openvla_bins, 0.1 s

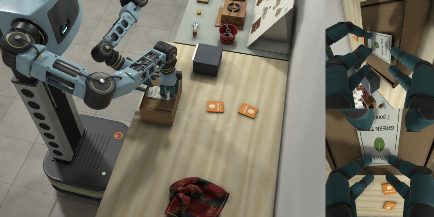R 32 -65 1544, 11 61 79, 23 -79 57, 24, tips 18 -20 131, 19 20 131, -19 19 131, -19 -19 131. L -60 -100 1547, 76 52 39, -60 34 73, 33, tips 18 25 131, 19 -24 131, -19 -25 131, -19 24 131. Base. Camera 1311, -4 -59 -80

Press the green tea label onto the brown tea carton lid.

128 128 128 128 128 128 21 128 129 128 128 127 128 128 128 128 128 128 128 128 128 128 128 128 128 74 128 128 128 128 128 128 128 128 128 128 128 128 128 128 128
